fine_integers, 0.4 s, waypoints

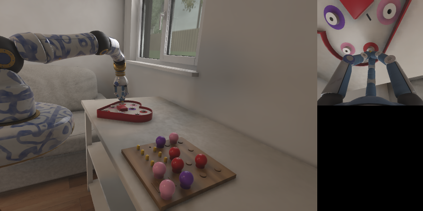R 479 494 69, 10 1 -99, -56 82 -5, 0, tips 0 -6 146, 6 5 147, -4 8 148. Camera 287 -603 352, 36 89 -27, 93 -36 8
47914,49385,6909,-9020,29048,-265,0,0,-643,14601,584,494,14709,-443,813,14773

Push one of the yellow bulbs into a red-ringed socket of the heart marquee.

47862,49329,5355,-9061,29132,-319,0,0,-64,14398,-284,-127,14195,366,-211,14160
